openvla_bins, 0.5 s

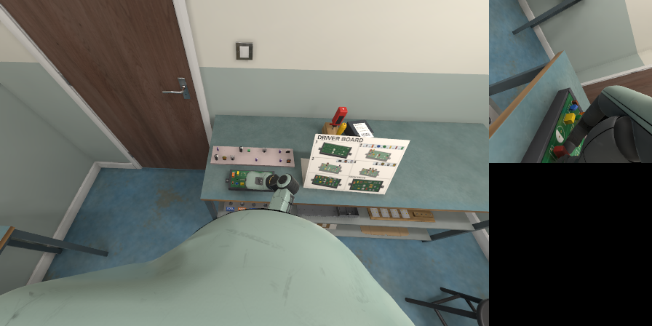R 52 99 985, 2 4 100, -99 -12 3, 0, tips 20 44 148, 22 67 150, 8 54 76, -14 52 67. Base. Camera 936, 0 -54 -84

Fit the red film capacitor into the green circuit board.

128 129 130 128 128 128 0 128 126 129 128 130 129 128 128 128 128 128 128 128 128 128
